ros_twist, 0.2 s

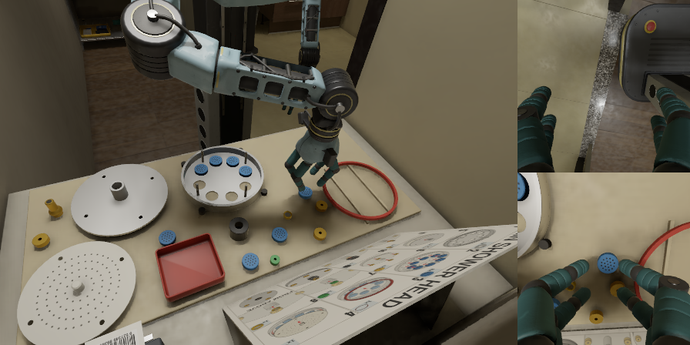R 475 -141 875, -1 0 -100, 28 96 -1, 31, tips 18 -23 131, 19 24 131, -19 24 131, -19 -24 131. L 1 311 639, 0 0 -100, 0 -100 0, 112, tips 19 66 131, 19 -66 131, -19 -66 131, -19 66 131. Base. Camera 744 -527 1358, -52 45 -73, 59 80 8

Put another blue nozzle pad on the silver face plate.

right_twist: {linear: {x: 0.009, y: 0.002, z: 0.000}, angular: {x: 0.00, y: 0.00, z: 0.00}}
right_gripper: {position: 0.031}
right_thumb: {thumb_x: 0.000, thumb_y: 0.000, thumb_z: 0.000}
right_index: {index_x: 0.000, index_y: 0.000, index_z: 0.000}
right_middle: {middle_x: 0.000, middle_y: 0.000, middle_z: 0.000}
right_ring: {ring_x: 0.000, ring_y: 0.000, ring_z: 0.000}
left_twist: {linear: {x: -0.002, y: 0.000, z: 0.000}, angular: {x: 0.00, y: 0.00, z: 0.00}}
left_gripper: {position: 0.112}
left_thumb: {thumb_x: 0.000, thumb_y: 0.000, thumb_z: 0.000}
left_index: {index_x: 0.000, index_y: 0.000, index_z: 0.000}
left_middle: {middle_x: 0.000, middle_y: 0.000, middle_z: 0.000}
left_ring: {ring_x: 0.000, ring_y: 0.000, ring_z: 0.000}
cmd_vel: {linear: {x: 0.000, y: 0.000}, angular: {z: 0.00}}
